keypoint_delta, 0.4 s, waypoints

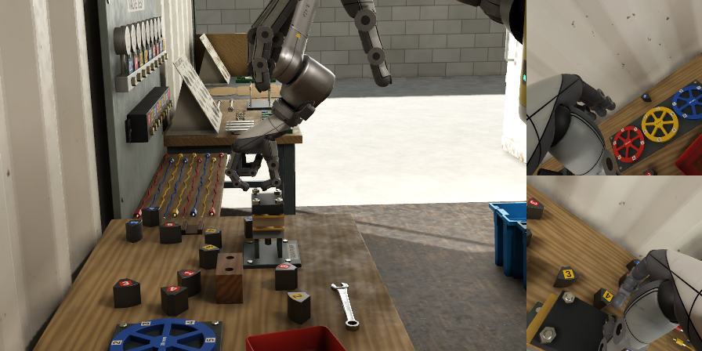R -23 370 1322, 0 100 0, -100 0 6, 10, tips 17 32 122, 18 69 124, 7 47 80, -11 44 71. L 59 83 729, 0 100 0, 100 0 2, 104, tips 9 10 133, 25 -112 135, 6 -113 135, -11 -113 131. Base. Camera 1349, 0 25 97, 100 2 0

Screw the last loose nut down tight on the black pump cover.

R502501503505500499496500500t500500500i499500500m500500500r500500500 L500500500500500500500500500 B500500500
